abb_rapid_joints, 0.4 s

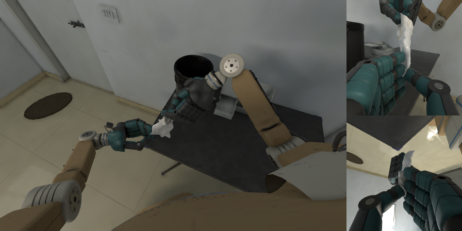R joints 10 30 115 77 -96 -143, 427 -155 1005, 7 72 -69, -100 10 0, 0, tips 0 -12 180, 43 9 184, 14 9 184, -14 9 184, -43 9 184. L joints 30 3 34 91 -98 -24, 441 -41 870, -25 -97 1, -97 25 6, 0, tips 0 13 181, 43 -8 184, 14 -8 184, -14 -8 184, -43 -8 184. Torso joints 599. Camera 88 -27 1488, 55 -20 -81, -35 -94 0
T_ROB_R: MoveAbsJ [10.5,29.8,114.9,77.0,-96.3,-143.0], vmax, fine, tool0;
T_ROB_R: g_MoveTo 0.0;
T_ROB_R: Set_thumb [0.0,-11.7,180.2];
T_ROB_R: Set_index [42.7,8.9,184.4];
T_ROB_R: Set_middle [14.2,8.9,184.4];
T_ROB_R: Set_ring [-14.2,9.0,184.4];
T_ROB_R: Set_little [-42.7,8.8,184.3];
T_ROB_L: MoveAbsJ [29.9,2.5,34.1,91.2,-98.4,-24.5], vmax, fine, tool0;
T_ROB_L: g_MoveTo 0.0;
T_ROB_L: Set_thumb [0.0,13.2,181.0];
T_ROB_L: Set_index [42.7,-7.8,183.8];
T_ROB_L: Set_middle [14.2,-7.9,183.9];
T_ROB_L: Set_ring [-14.2,-7.7,183.8];
T_ROB_L: Set_little [-42.7,-7.7,183.8];
Set_torso [599.0];

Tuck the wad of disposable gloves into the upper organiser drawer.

T_ROB_R: MoveAbsJ [10.6,32.9,115.3,80.3,-94.7,-142.3], vmax, fine, tool0;
T_ROB_R: Set_thumb [0.0,15.2,165.4];
T_ROB_R: Set_index [42.7,-5.1,178.2];
T_ROB_R: Set_middle [14.2,-5.1,178.3];
T_ROB_R: Set_ring [-14.2,-5.1,178.3];
T_ROB_R: Set_little [-42.7,-5.2,178.2];
T_ROB_L: MoveAbsJ [29.9,2.8,33.5,90.9,-98.5,-24.9], vmax, fine, tool0;
T_ROB_L: g_MoveTo 0.1;
T_ROB_L: Set_thumb [0.0,-15.8,165.5];
T_ROB_L: Set_index [42.7,3.9,178.3];
T_ROB_L: Set_middle [14.2,3.9,178.3];
T_ROB_L: Set_ring [-14.2,3.9,178.3];
T_ROB_L: Set_little [-42.7,3.9,178.3];
